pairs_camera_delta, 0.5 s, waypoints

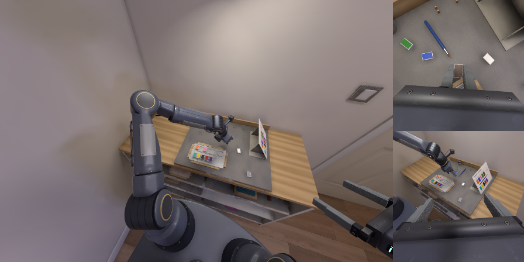R 363 166 343, -32 -27 91, 93 -28 25, 110. L 176 51 791, 38 37 85, 60 60 -53, 18. Base. Camera 714, 0 -66 -75

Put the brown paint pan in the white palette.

R: position x=+0 y=+0 z=+0 rotation rx=+0.0 ry=+0.1 rz=+0.0 | L: position x=-55 y=+37 z=-19 rotation rx=-0.4 ry=-14.1 rz=-16.3 grip=-5 | base forward=+0 left=+0 turn_left=+0.0
